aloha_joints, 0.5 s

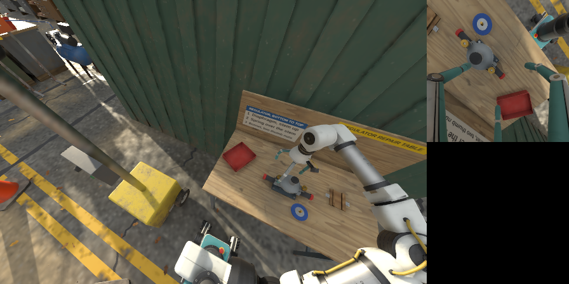R joints 133 41 -115 84 -63 94 114, 556 -187 243, -1 0 -100, -25 97 0, 143, tips 0 -78 200, 68 39 200, -68 39 200. Torso joints 290. Base. Camera 118 23 945, 52 25 -82, 42 -91 -1
[2.314, 0.709, -2.007, 1.470, -1.096, 1.649, 1.991, 0.82, 0.000, -0.078, 0.200, 0.068, 0.039, 0.200, -0.068, 0.039, 0.200, 0.290, 0.000, 0.000, 0.000]

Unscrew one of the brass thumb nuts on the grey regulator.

[2.230, 0.732, -2.009, 1.451, -1.161, 1.595, 1.793, 0.58, 0.000, -0.055, 0.200, 0.048, 0.028, 0.200, -0.048, 0.028, 0.200, 0.290, 0.000, 0.000, 0.000]
